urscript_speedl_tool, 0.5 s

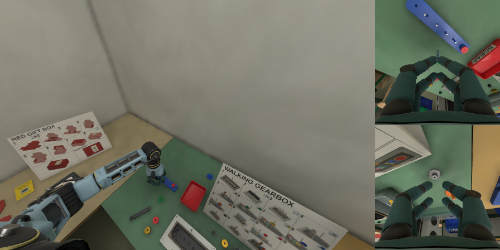R 380 725 -84, -26 95 -17, 57 1 -82, 17, tips 19 -17 131, 19 17 131, -19 17 131, -19 -17 131. L -159 662 310, 0 99 -13, 100 0 3, 0, tips 19 8 131, 19 -8 131, -19 -6 131, -19 6 131. Base. Camera 779, 0 65 76, 100 0 0

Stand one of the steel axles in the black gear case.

speedl(in_tool([0.000, 0.000, 0.000, 0.00, 0.00, 0.00]), a=5) # right
rq_move(214) # right
set_thumb([0.000, 0.000, 0.000]) # right
set_index([0.000, 0.000, 0.000]) # right
set_middle([0.000, 0.000, 0.000]) # right
set_ring([0.000, 0.000, 0.000]) # right
speedl(in_tool([-0.200, 0.113, 0.033, 0.01, -0.01, 0.11]), a=5) # left
rq_move(254) # left
set_thumb([0.000, 0.000, 0.000]) # left
set_index([0.000, 0.000, 0.000]) # left
set_middle([0.000, 0.000, 0.000]) # left
set_ring([0.000, 0.000, 0.000]) # left
set_base([0.000, 0.000, 0.000])
